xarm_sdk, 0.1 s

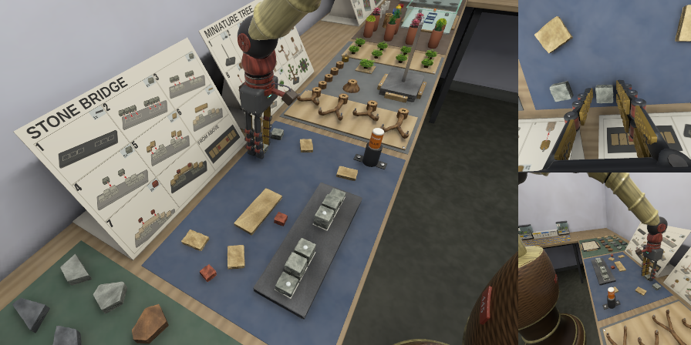R 736 -178 26, 1 0 -100, 1 100 0, 43. Base. Camera 397 365 545, 39 -60 -70, -86 -51 -4
arm.set_servo_cartesian([735.7, -178.4, 26.2, -179.8, 0.7, 179.6])
arm.set_gripper_position(278)
base.move(0.0, 0.0, 0.0)

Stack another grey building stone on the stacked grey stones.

arm.set_servo_cartesian([736.1, -178.2, 25.8, -179.8, 0.7, 179.6])
arm.set_gripper_position(149)
base.move(0.1, -0.1, 0.0)
